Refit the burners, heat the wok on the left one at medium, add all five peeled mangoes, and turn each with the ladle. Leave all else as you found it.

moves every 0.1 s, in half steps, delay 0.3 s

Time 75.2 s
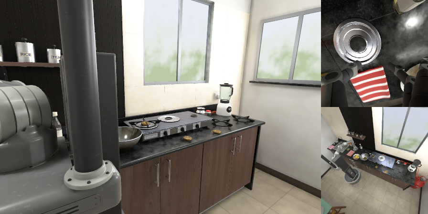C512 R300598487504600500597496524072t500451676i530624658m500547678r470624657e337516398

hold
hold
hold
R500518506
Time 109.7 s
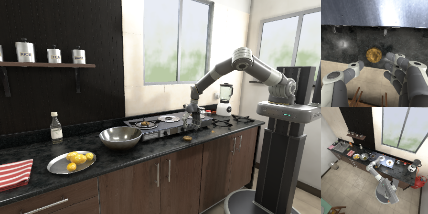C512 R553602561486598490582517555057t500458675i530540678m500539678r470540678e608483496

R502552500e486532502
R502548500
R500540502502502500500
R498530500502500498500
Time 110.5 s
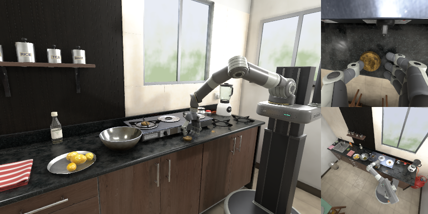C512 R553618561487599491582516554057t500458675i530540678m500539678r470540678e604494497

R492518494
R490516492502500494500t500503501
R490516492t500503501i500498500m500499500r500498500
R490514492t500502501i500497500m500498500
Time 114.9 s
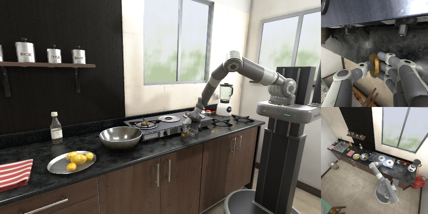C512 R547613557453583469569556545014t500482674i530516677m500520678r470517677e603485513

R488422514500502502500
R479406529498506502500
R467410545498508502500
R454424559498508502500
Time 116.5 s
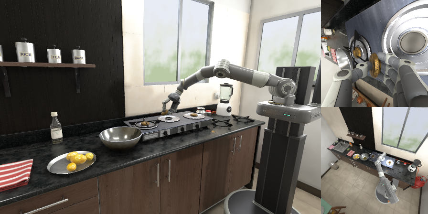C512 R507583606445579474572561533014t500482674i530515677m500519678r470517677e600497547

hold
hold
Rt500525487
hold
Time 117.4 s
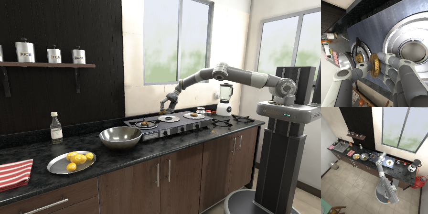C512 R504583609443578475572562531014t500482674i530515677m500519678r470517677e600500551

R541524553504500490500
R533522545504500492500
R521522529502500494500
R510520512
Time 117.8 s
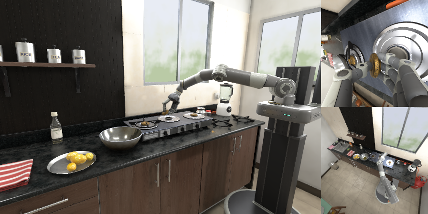C512 R511588619448582477575557533014t500482674i530515677m500519678r470517677e601503557

R504520504e498516500
R502518500502500498500t500519491i500492497m500487496r500490497
R500512498506500490500t500507498i500497499m500496499r500497499
R498502498508500482500t500499500i500501500m500501500r500501500
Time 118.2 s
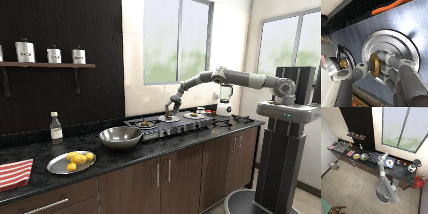C512 R516593626451585478578553534014t500482674i530515677m500519678r470517677e602506562

R500502498509500480500t500499500i500501500
R500504498508500482500
R500502498506500486500t500500499i500501499m500500499r500500499
R500502498504500488500t500497500i500503500m500502499r500503500
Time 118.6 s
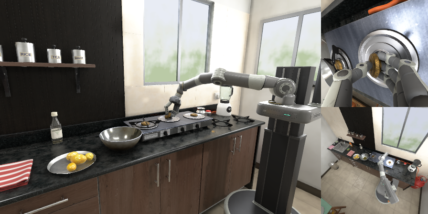C512 R516595626455587481580549535016t500481674i530516677m500520679r470518678e601510561

R500504500504500492500t500494501i500507500m500503499r500506500
R500502498502500494500t500492501i500508501m500503499r500507500
R500500496502500494500t500490501i500507501m500503499r500506500
R500500498502500494500t500492501i500505500m500504499r500505500
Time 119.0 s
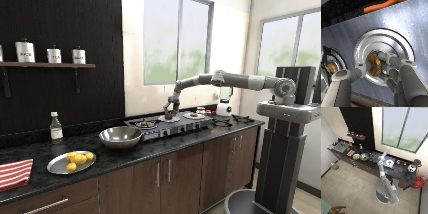C512 R516596626467593486586535538022t500479674i530519677m500524679r470520677e601513561

R500500500504500494500i500505500m500506499r500505500
R502500500504500492500t500496500i500506500m500506499r500505500
R500500498504500492500t500496500i500506500m500507499r500505500
R500502500502500492500t500496500i500505500m500506500r500505500
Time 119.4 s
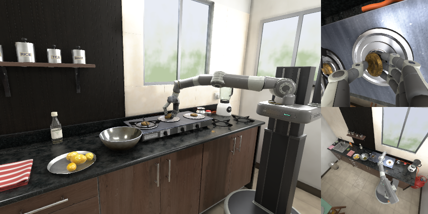C512 R517596626472595488587531538036t500469675i530527678m500529678r470527678e601514561

R502502502t500495500i500505500m500506500r500505500
R506502504t500495500i500505500m500506500r500505500
R506502502t500494500i500505500m500505500r500505500
R504502500500500502500t500495500i500505500r500505500
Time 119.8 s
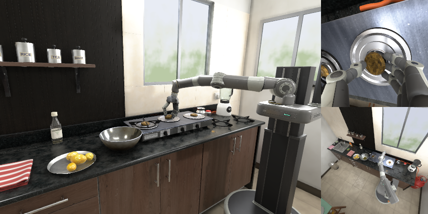C512 R517597626478597490589524539049t500465676i530533678m500537677r470533678e601516563

Rt500495500i500505500m500501501r500505500
R504500502t500495500i500505500r500505500
R504500502t500495500i500504500m500501500r500504500
R504500500m500501500
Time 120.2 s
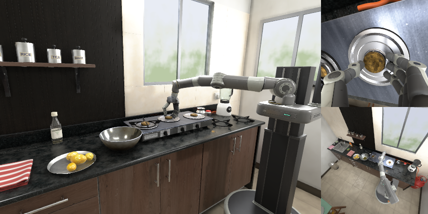C512 R518597626478597490589525539061t500459676i530539678m500544677r470539678e601516562

R502500500
R500500500500500502500
hold
hold
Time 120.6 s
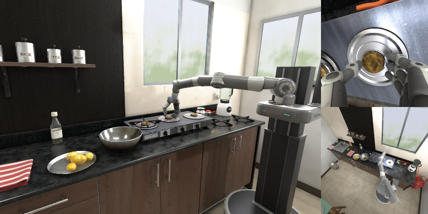C512 R519598627477597490589525539067t500454676i530544678m500545678r470544678e601516562

R500478500t500499500i500502500m500501500r500502500
R502454500t500504500i500496500m500496500r500496500
R504440500t500512500i500488500m500488500r500488500
R512444502500500498500
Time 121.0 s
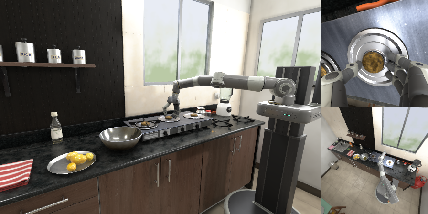C512 R519598627476597490589526539068t500453676i530544678m500545678r470544678e601515561

R544460513502498494500t500512500i500488500m500488500r500488500e498468482
R579478526502496492500i500494500m500494500r500494500e499464472
R601492533502498492500t500507499
R611502537504498492500t500502500i500498500m500498500r500498500
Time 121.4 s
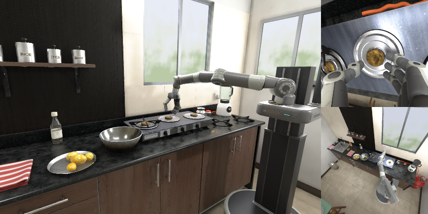C512 R520586627477597490589525539051t500461676i530536678m500536678r470536678e601509560

R617508539504496490500t500504500i500496500m500495500r500496500
R619508537504496488500t500510498i500495499m500495499r500495499
R621508539504496488500t500502500i500498500m500498500r500498500e506482500
R621508541504496488500t500507498i500496499m500496499r500496499
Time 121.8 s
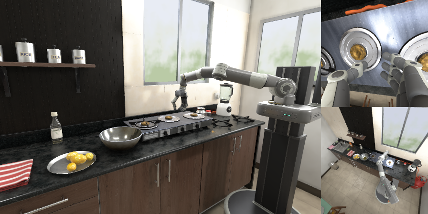C512 R541584634481598493589520541037t500469675i530529678m500530678r470530678e601499554

R623508541504498488500t500514495i500491498m500491498r500492498
R623506539504498488500t500501500i500499500m500499500r500500501
R621506539504496488500t500494502i500503501m500503501
R619506539504496488500e509494522
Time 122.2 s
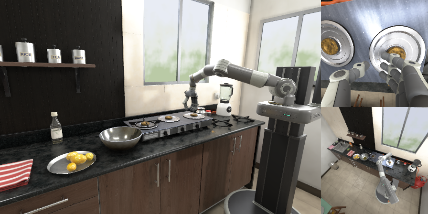C512 R567585643489599496589512544028t500474675i530526677m500526677r470526677e603494554

R621508539504496488500t500494502e509498524
R621508539504496488500e511498528
R621508539504498490500
R619508539504498490500
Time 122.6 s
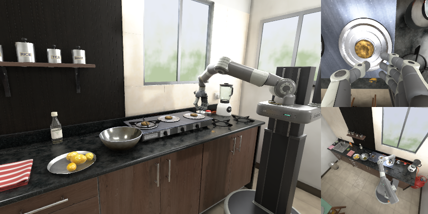C512 R595587651496600499588504547026t500475675i530525678m500525678r470525678e605490558

R613506537504496490500
R603504533504496490500
R579504524504498492500
R554504517504500494500
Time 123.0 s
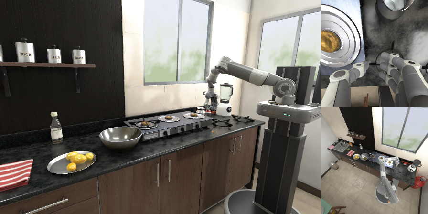C512 R622589660504600502587496549029t500473676i530525678m500526678r470525678e609489566

R526502509
Re496508498
hold
hold
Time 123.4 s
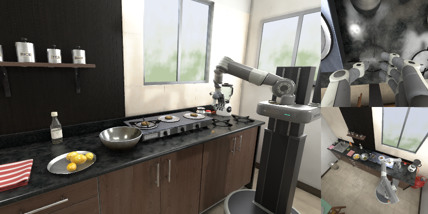C512 R640590666509600505586490550029t500473676i530525678m500526678r470525678e613488572

R500498500
hold
hold
hold
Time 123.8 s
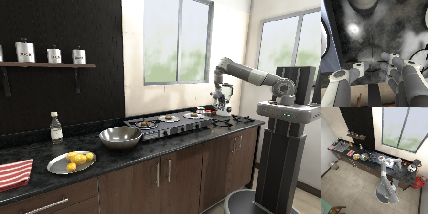C512 R641590667509599505586489550029t500473676i530525678m500526678r470525678e612489572

R496518506
R494538514500498500500
R489556522
R487566524
R489566520
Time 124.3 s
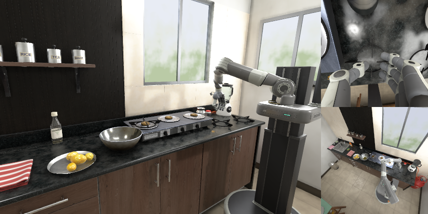C512 R640591667509599505586489550029t500473676i530525678m500526678r470525678e612490573

R492560516
R496550510502498502500
R498544504
R498538502e496530504
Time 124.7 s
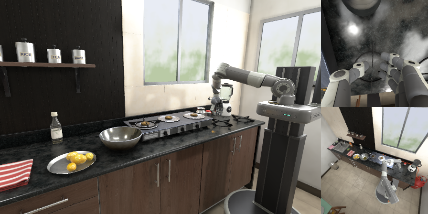C512 R638605672510599505585489551029t500473676i530525678m500526678r470525678e612500579

R498532500
R500518498
hold
hold
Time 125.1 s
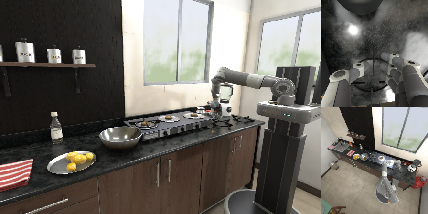C512 R637615673509599505585490551029t500473676i530525678m500526678r470525678e612507581

Rt500504500i500497500m500497500r500496500
Ri500496500m500496500r500495500
R500500500t500505500i500496500m500496500r500495500
Rt500504500i500496500m500496500r500495500
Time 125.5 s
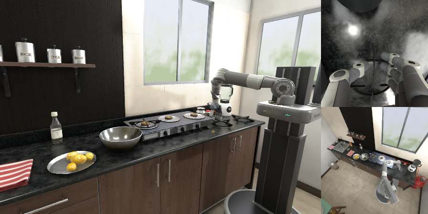C512 R637618673509599505585490552029t500473676i530525678m500526678r470525678e612509581

Rt500504500i500496500m500496500r500495500
Rt500504500i500496500m500496500r500495500
Rt500504500i500496500m500496500r500495500
R500500500t500504500i500496500m500496500r500495500
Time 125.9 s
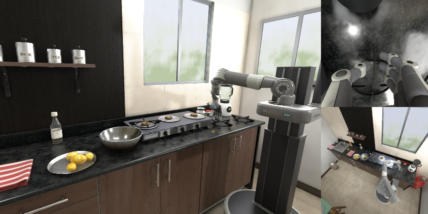C512 R637618673509599505585490552021t500477676i530521678m500521678r470520678e612509581

Rt500504500i500496500m500496500r500495500
Rt500504500i500496500m500496500r500494499
Rt500504500i500496500m500496500r500494499
Rt500504500i500496500m500496500r500496500
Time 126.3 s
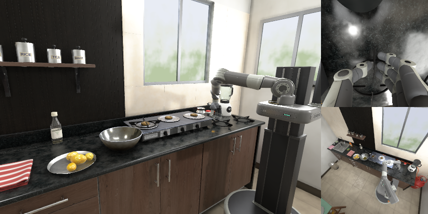C512 R637618673509599505585490552012t500482676i530517678m500517678r470514678e612509581

Rt500504500i500496500m500496500r500501500
Rt500499500i500496500m500496500r500501500
Rt500501500i500499500m500499500r500498499
Rt500510495i500496498m500496498r500492497
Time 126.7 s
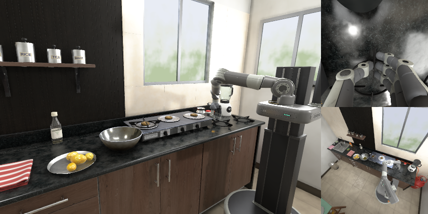C512 R637618673509599505585490552003t500486676i530512678m500512678r470509678e612509581

Rt500521490i500491496m500491496r500487495
Rt500528484i500486493m500486493r500484493
Rt500527485m500487494
Rr500484493
hold
Rm500487494
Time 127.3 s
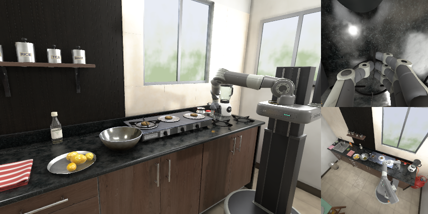C512 R637618673509599505585490552000t500489675i530509677m500509677r470508678e612509581

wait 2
R500476500498502498500
R500452500494500496500
R498436500494496496500
R496426498494492496500
R490410496496480498500
R484396492498470498500
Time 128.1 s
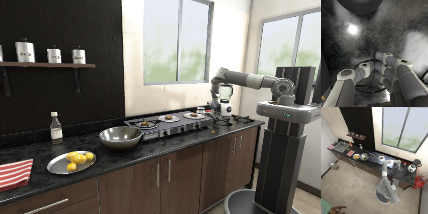C512 R637615673510599504585489551000t500489675i530508677m500509677r470509678e612506581

R484388490498466498500t500525486i500489496r500482491
R482386490498464498500e513430472
R478386489496464498500e515434470
R472388485496464498500e519434468
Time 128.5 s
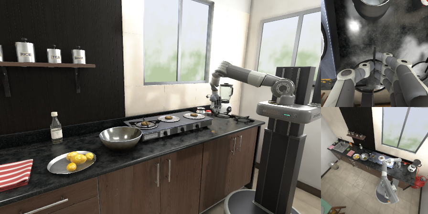C512 R636597673511599503578489561000t500489675i530508676m500509677r470509679e614493577

R461396479498462500500e519438465
R447406473498458500500
R433422464498456498500
R419442458498456498500
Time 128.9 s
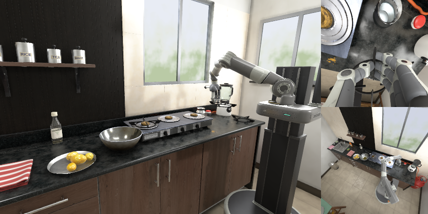C512 R630569670510599506556489582000t500489675i530509677m500509677r470509678e617477569

R407466453498458498500
R403484449498460498500
R399494447498460498500
R399498447500460498500e485502464
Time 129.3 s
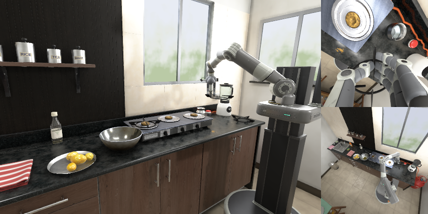C512 R616552662507599509526489596000t500489675i530509677m500509677r470509678e620466559

R399498447500462498500e483506466
R399498447498464500500e487506474
R399500447498466500500
R401500447500466500500
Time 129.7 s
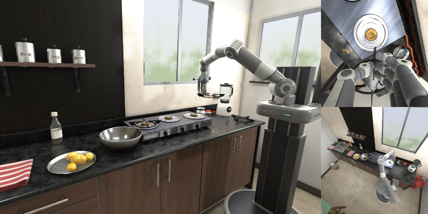C512 R593550651505599511495489599000t500489675i530509677m500509677r470509678e618464550

R399498445500466500500
R399496447500468500500
R399498449500468500500
R399500447500464500500
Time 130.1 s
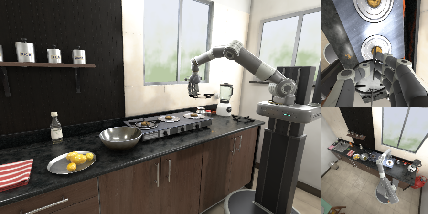C512 R571551639502599511468490594000t500489675i530509677m500509677r470509678e615466545

R401504447500462500500
R403512449500462500500e474546503
R405528451500462500500
R409544454500458500500
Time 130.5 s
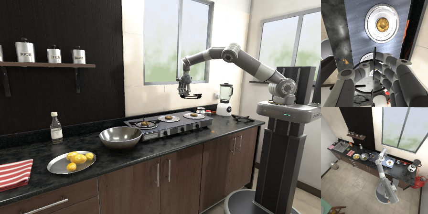C512 R548551627499599511445490583000t500489675i530509677m500509677r470509678e612471544

R419560458500456500500t500525487r500482491
R431574464502458502500
R445584472502462502500
R459584479500466502500
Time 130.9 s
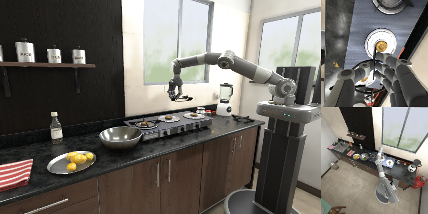C512 R526557616496599510422491562000t500489675i530509677m500509677r470509678e605482547

R474570487500474502500
R486548496502482502500
R494522498
hold
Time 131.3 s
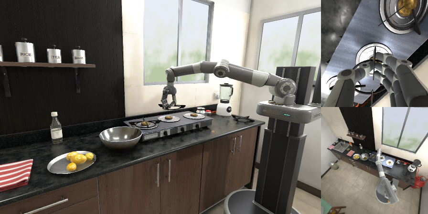C512 R513575609493599508407491536000t500489675i530509677m500509677r470509678e601497551

R500498500
hold
R500498500502498500500
hold
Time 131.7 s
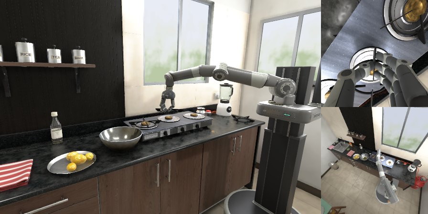C512 R511582608492599507404490528000t500489675i530509677m500509677r470509678e600500552

R502498500502500500500t500524487r500481490
hold
hold
R498516496
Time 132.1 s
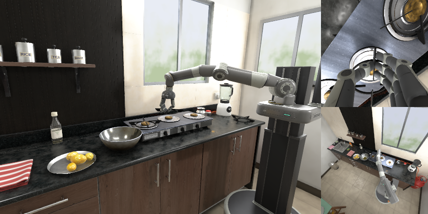C512 R511582608492599507404490527000t500489675i530509677m500509677r470509678e600500552

R498534494
R498540494
R498532496
R500528498
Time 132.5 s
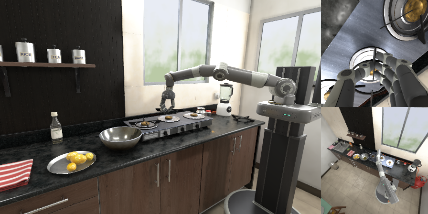C512 R511583608492599508404490528000t500489675i530509677m500509677r470508678e600500551

R500524500
R500522500
R500520500
R502512500
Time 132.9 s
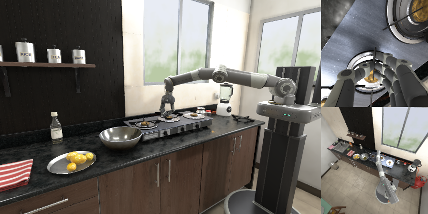C512 R511592607492599508404490527000t500489675i530509677m500509677r470508678e599504551

R500502498502500500500
R500498498
hold
hold
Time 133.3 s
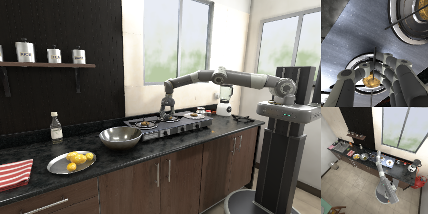C512 R511596607492599508404490527000t500489675i530509677m500509677r470508678e599507551

hold
Rt500513494i500493497m500493497r500490495
Rt500499500i500499500m500499500r500499500
Rt500499500i500501500m500501500r500501500
Rt500498500i500503500m500503500r500503500
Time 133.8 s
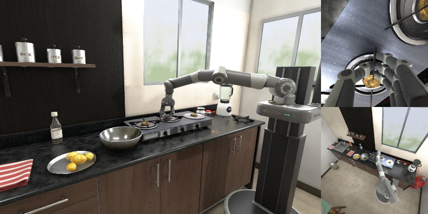C512 R510597607491599508404490527000t500489675i530509677m500509677r470508678e599506551

R500500500500500500500t500497500i500504500m500504500r500504500
Rt500492500i500508500m500508500r500510500
Rt500489500i500509501m500509501r500511500
Rt500493500r500508500
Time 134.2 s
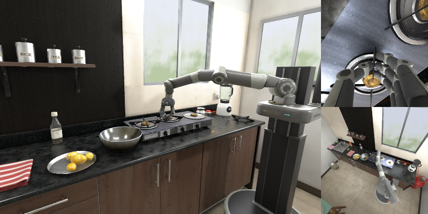C512 R510596607492599508404490527002t500485676i530511677m500511677r470510678e599506551

Rm500504500
Ri500502500m500502500
hold
Rm500501500
